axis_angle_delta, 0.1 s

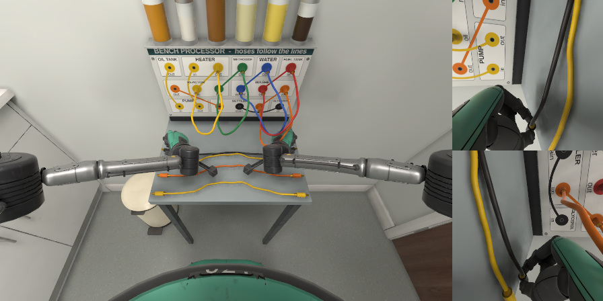R 519 -232 22, 16 -69 -70, 99 14 9, 0, tips 12 37 124, 20 59 127, 7 45 63, -10 41 57, -22 41 51. L 511 206 23, 16 69 -70, -99 14 -9, 0, tips 10 -38 123, 19 -59 126, 7 -44 63, -10 -41 57, -22 -41 52. Base. Head 0 50. Camera 104 0 577, 59 0 -80, 0 -100 0

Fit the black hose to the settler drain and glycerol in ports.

right position: -1.7 0.1 3.1; rotation: 0.46 0.17 0.87 1.7; thumb: 0.4 1.1 -0.3; index: -0.2 -1.5 -0.5; middle: 0.0 0.0 0.0; ring: -0.1 0.1 -0.1; little: 0.0 0.0 0.0
left position: -1.6 -0.2 3.3; rotation: -0.71 0.14 -0.69 1.5; thumb: 0.6 -1.3 -0.4; index: 0.0 1.6 -0.6; middle: 0.0 0.0 0.0; ring: -0.1 -0.1 0.0; little: 0.0 0.0 0.0
base: 0.0 0.0 0.0
